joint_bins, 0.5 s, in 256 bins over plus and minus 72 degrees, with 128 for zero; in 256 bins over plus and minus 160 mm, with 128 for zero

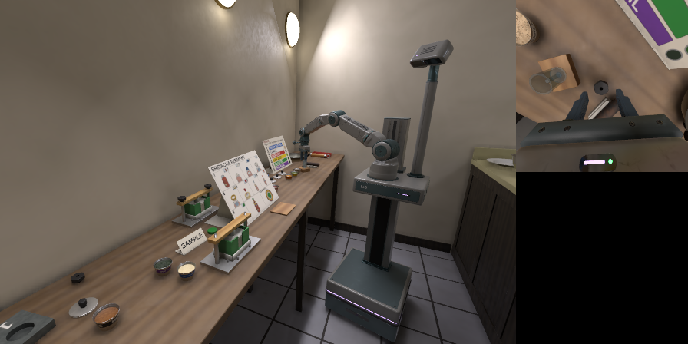R joints 104 59 -12 58 11 64 -81, -161 -635 70, 0 1 -100, -55 -83 -1, 51. Torso joints 565. Base. Camera 1573 289 516, -75 -61 -27, -63 78 -1

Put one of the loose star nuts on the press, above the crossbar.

128 132 128 132 128 120 127 119 128 128 128 128
